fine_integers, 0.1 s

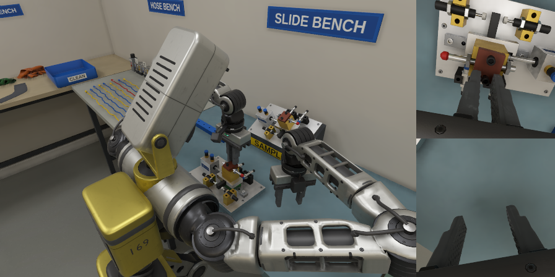R 340 -180 87, 0 0 -100, 85 -53 0, 50. L 321 33 127, 0 0 -100, 0 100 0, 14. Base. Camera -136 -461 659, 49 67 -55, 78 -62 -6
33954,-17985,8715,-27447,-15252,-35,5015,32081,3286,12718,28,31368,74,1374,0,0,0

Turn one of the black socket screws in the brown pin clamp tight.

33955,-17999,8708,-27446,-15252,-41,5015,32095,3249,12703,-8187,30275,71,1374,3,-3,-3
